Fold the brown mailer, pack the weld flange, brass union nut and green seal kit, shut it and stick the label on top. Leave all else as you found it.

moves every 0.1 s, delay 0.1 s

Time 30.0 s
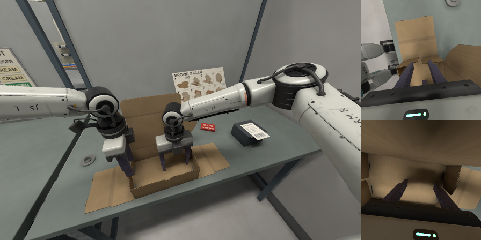C536 R493617330500600501596500529089e562524319 L452600317500600501471499596051e398512269

hold
R502507500
R502497500499501501460
R504475500497501508460
R505452502495501516460
R512446505495500517500e554489485
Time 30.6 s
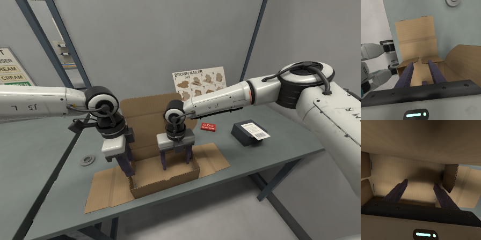C537 R494613329495600499596505529090e568523318 L452599316500600501471499596051e398511268

R521452508495500514460
R535467512497500507460
R549482516499500500460
R554492517500499496460
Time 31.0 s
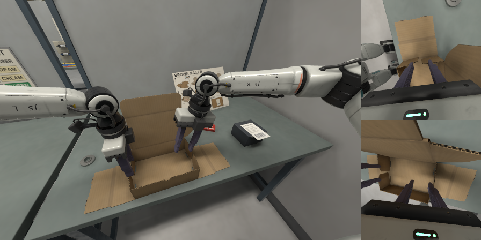C536 R503593332475597494593525527041e590521310 L452600317500600501471499596051e398511268

R555498518501499494500e527501483
R556503519502500492500e523500484
R556507518502501491500e519502486
R555513518502500489500
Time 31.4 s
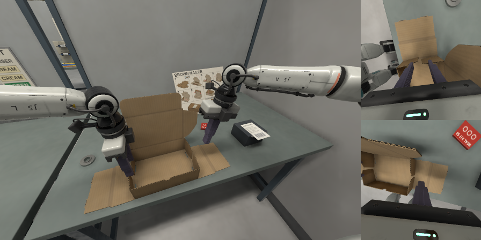C536 R527590339482598495594519528000e603522302 L452600317500600501471499596051e398511268

R551522517503500488500
R539535513503500490500
R525546509502500493500
R512545505501500496500
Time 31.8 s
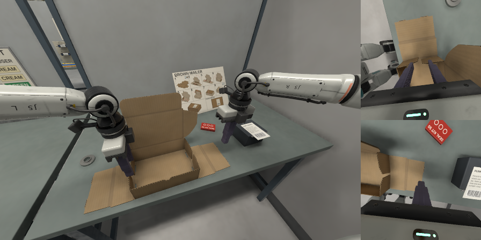C536 R548599345496600499596504529000e608525298 L452599317500600501471499596051e398511268

R503537502e496507505
R499521501e496503504
R499507501
hold
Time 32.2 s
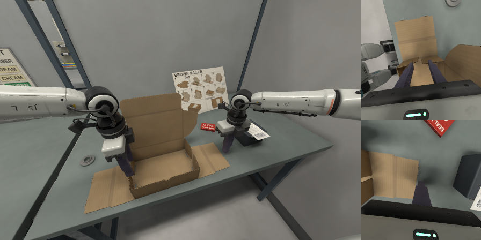C536 R551615346500600500596500529000e607529300 L452600317500600501471499596051e398511268

hold
hold
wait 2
R499502502
hold
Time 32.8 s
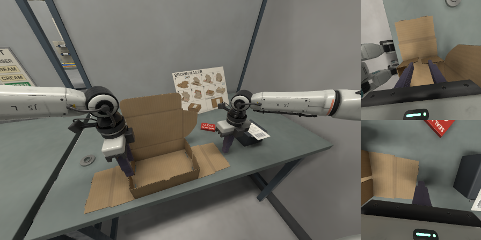C536 R551615346500600500596500529000e608529300 L452599317500600501471499596051e398511268

hold
hold
R499505501
R498509502500499500500
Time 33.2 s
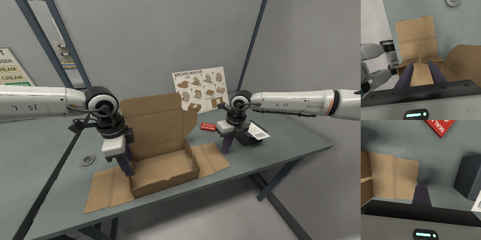C536 R551615347500600500596500529000e607529300 L452599317500600501471499596051e398511268

R498509502
R498505502
R496502501
R495501499
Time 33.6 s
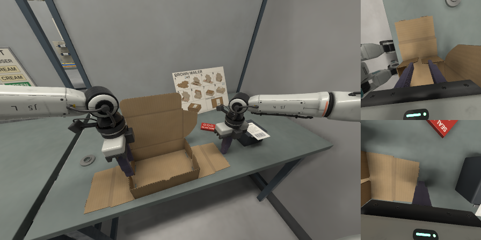C536 R551618347500600500596500530000e606530301 L452599317500600501471499596051e398511268

R495501499
R496500499
R495495499
R495489499499499501500
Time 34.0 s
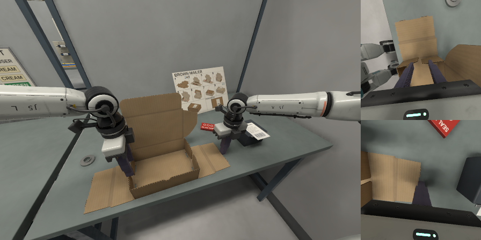C536 R549617347500600500596500529000e606530302 L452599317500600501471499596051e398511268

R492483499497499508500
R489480497494500516500
R484479496493500522500
R479480494492500525500
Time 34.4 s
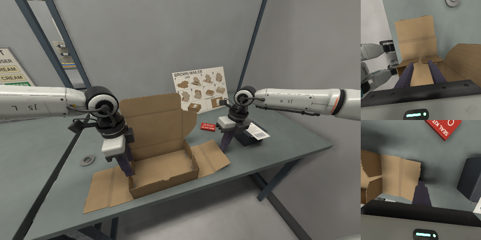C536 R547610346486599495595515529000e609530299 L452599317500600501471499596051e398511268

R474482492492499526500
R474487493494500523500
R493500501503503513500
R516513511512507502500
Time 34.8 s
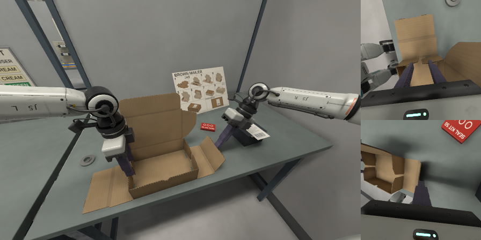C536 R539603344457589488585545527000e614534294 L452599317500600501471499596051e398511268

R526521513517508497500
R524522511518507495500
R516522506514506498500
R505519502510504504500
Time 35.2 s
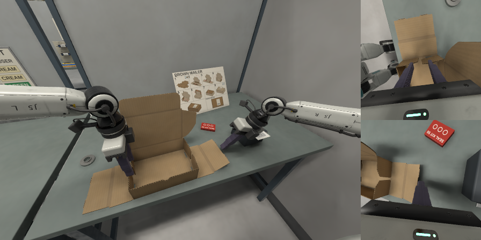C536 R549611348458590514589537528000e623537282 L452599317500600501471499596051e398511268

R490512497503502512500
R477502493496501519500
R470490492493501520500
R468481490493501518530
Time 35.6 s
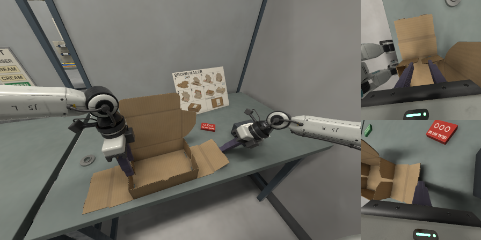C536 R543614346442579518581553525000e626540277 L452599317500600501471499596051e398511268

R471472489495500514500
R474467488497499510500
R469468487495496506500e496493509
R462472486492493502500e487489524 Le500501502
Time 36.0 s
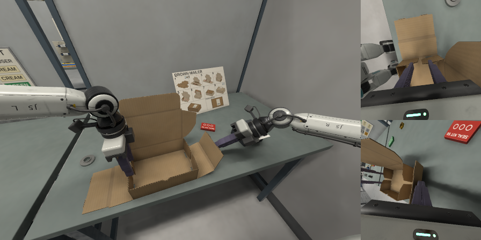C537 R533603342429569514570568522000e626540276 L452599317500600501472499596051e398511268

R458482486491491499500e481488531
R459494486492492497500
R464505487496494495500
R471514488500497492500
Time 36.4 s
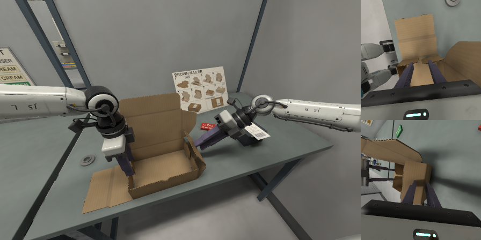C537 R514594336429570497568570521030e619535288 L452599317500600501472499596051e398511268

R483521491508503486500
R493525494515507480500
R500532495518507476500e478474518
R504539495518505474500e465474526
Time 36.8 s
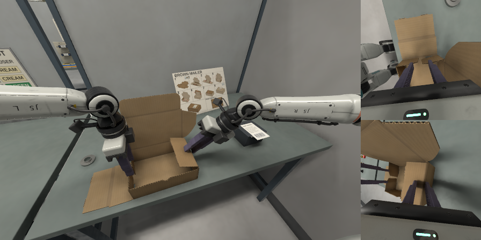C536 R506597334445582514582551527028e613529296 L452600318500600502471499596051e398512269

R505547495517504472500
R499503504499500500500 L499503503499500500500
R496495506490497512497 L500503504
hold
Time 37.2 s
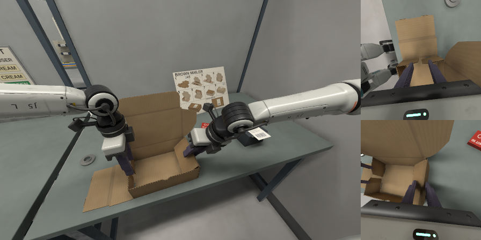C537 R507597333458586528589535528031e604520300 L452599317500600501471499596051e399511267

hold
R498500501
R500501501500500501496
R500500501
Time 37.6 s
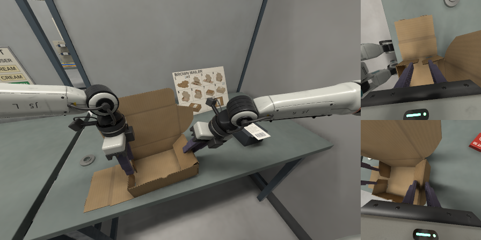C537 R506597333456586526589536530028e606521299 L452599318500600501471499596051e398511268

hold
R499501501501500500503
R500509500502501497500 L500504499
R501516499504502494518 L500505499
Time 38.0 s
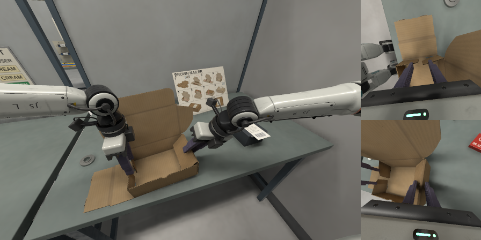C537 R506597333457586527589535530028e607521298 L452599318500600501471499596052e398511268

R501515498506502491500 L498507498
R499510499508501490500 L497508498
R498510499508501489500 L496509497
R497511500508501489500 L496510497
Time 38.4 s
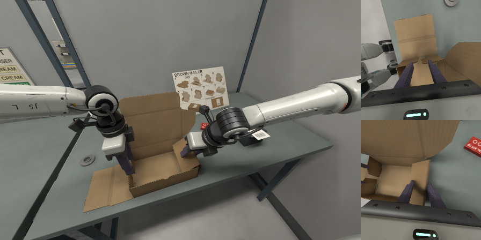C536 R506603333469588537593520530046e599519304 L452599318501600502471499596051e398511268

R497514500506501490500
R497516500504500491500
R497515500502500492500
R498513500501500494500
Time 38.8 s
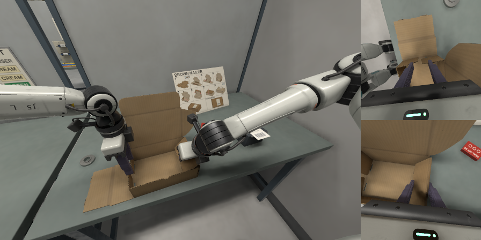C536 R505608333481588544595505531046e586518311 L451599318501600502471498596051e397511268

R499508500
R500504500
hold
hold
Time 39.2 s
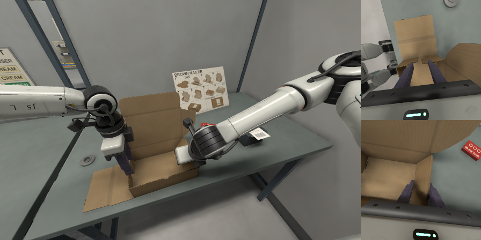C536 R504610332485588545595501531046e581518313 L451599318501600502471498596051e397511268

R502502501500500499490
R504503502500500499490
R505504503499500499480
R504504502499500500490
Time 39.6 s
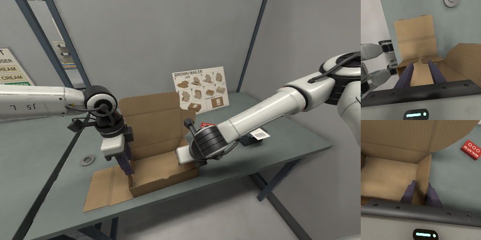C536 R506611333485588545595500531036e582518313 L451599318501600502471498596051e397511268

R504502502500500500490
R503501502500500500464
R503500502
R503499502
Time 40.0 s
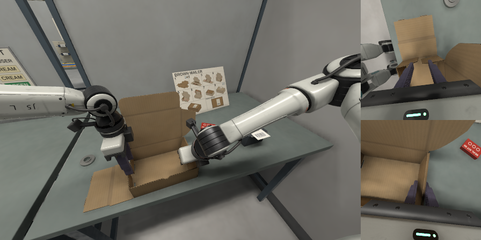C536 R508612333486588545595500530014e584519312 L451599318501600502471498596051e397511268

R499498501
R501498502
hold
hold
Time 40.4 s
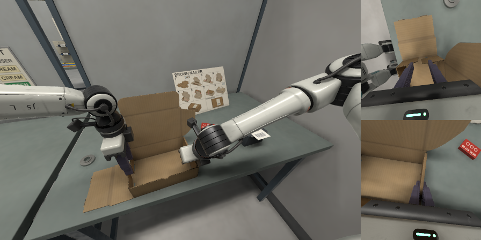C537 R508611334486588545595499530008e585519312 L451599318501600502471498596051e397511268

hold
hold
hold
R501499501500500501508 L498504495498499500500
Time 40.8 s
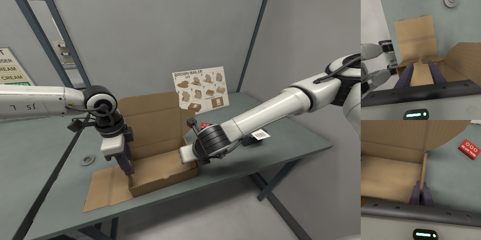C537 R508611334487588545595499530008e585519312 L451599318501600502471498596051e397511268

L500496492498500500497
L510483489500508500500
L523471492503519499500
L532476500505532498500e509491503
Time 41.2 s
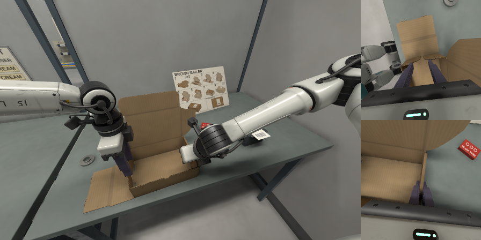C537 R509611334486588545595499531009e586519311 L454594314501600502479498598048e397510266

L537488509506541497497e512500510
L540495514507544497500e514507514
L540496515508544497497e515511515
L542496517508545496500e516513515
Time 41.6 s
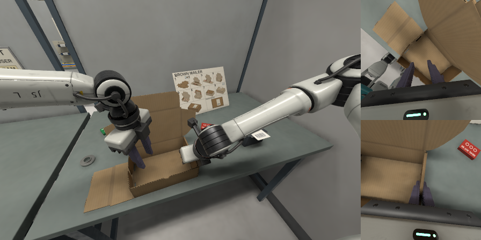C537 R509611334486588545595499530009e585519311 L470589318508599509538489592042e402509270

L543498520508544496497
L545501524507537496500
L546503528506530495497
L545507531505524494500
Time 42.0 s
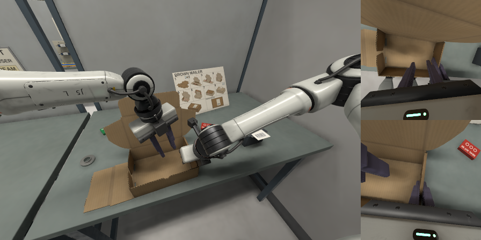C537 R509611334486588545595499530009e585519311 L489589327520597511582477553036e412516277

L541511531504518494497
L530517524503511496500
L517521514502506498497
L506515506
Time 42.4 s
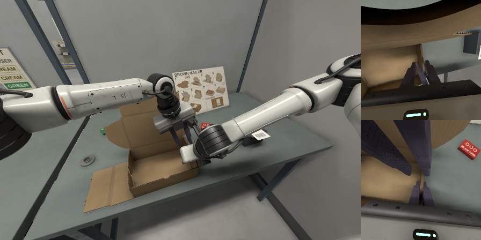C537 R509611334486588545595499530009e585519311 L505594338529595509590470531030e426526284

L501506502501500499497
hold
L500500500501500500497
hold
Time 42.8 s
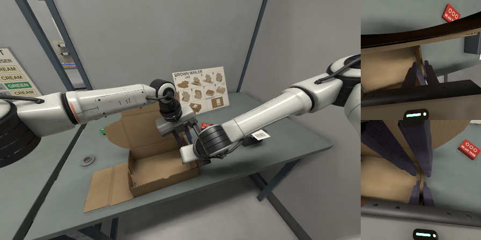C537 R509611334486588545595499531009e585519311 L506597339530595509590469529024e428529285

L499500500500500500497
hold
L500500500500500500497
R500499499
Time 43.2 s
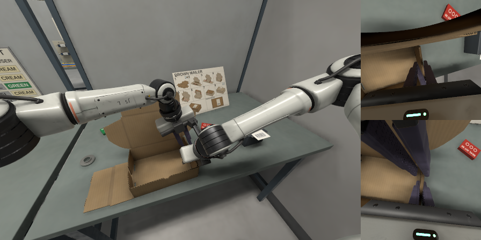C537 R509611334486588545595499530009e585519311 L505597339530595509590469529018e428529285

L500500500500500500497
hold
L500500500500500500497
hold
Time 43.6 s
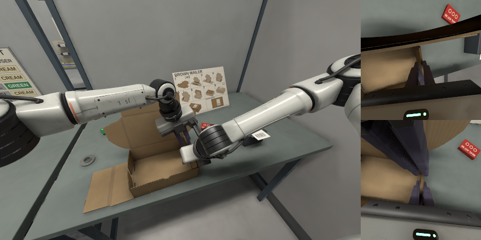C537 R509611333486588545595500530009e585519311 L505597339530595509590469529012e428529285

L500500500500500500497
L500501500500500500488
R500500500 L500504501
L500507501
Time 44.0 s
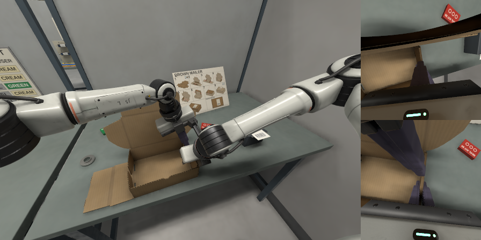C537 R509611333486588545595499530009e585519311 L506597339530595510590469529000e428529285

L500509501
L500511501
L499513501
L499516501
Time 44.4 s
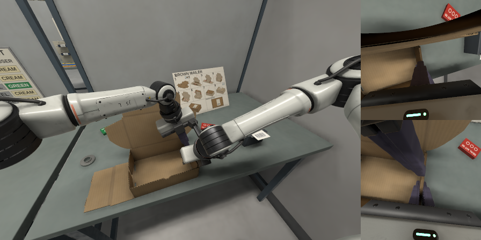C536 R509612334486588545595500530009e586519312 L506598340531595510590468529000e428530285

L499519501
L499520501
R499496500500500500508
hold
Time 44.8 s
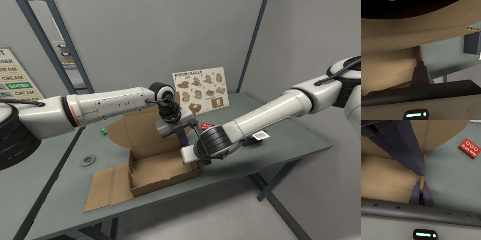C536 R509612334486588545595500530009e586520312 L506599340532594510590467529000e427530286

hold
hold
hold
hold
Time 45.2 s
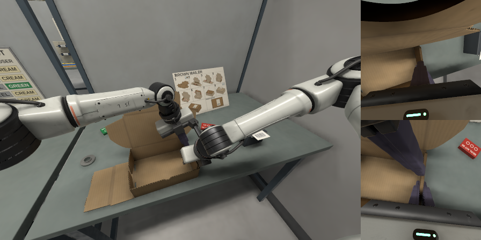C536 R509612334486588545595500530009e586520312 L506599340532594510590467529000e427530286

L500521500
L500522500
hold
hold
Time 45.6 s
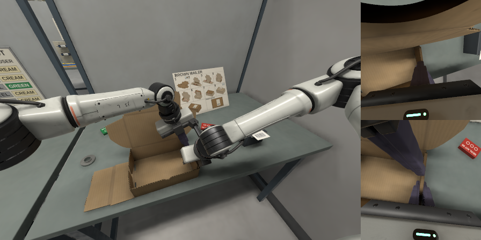C536 R509612334486588544595500530009e586520312 L506599340532594510590466529000e427531286

L500523500
hold
hold
L499522500
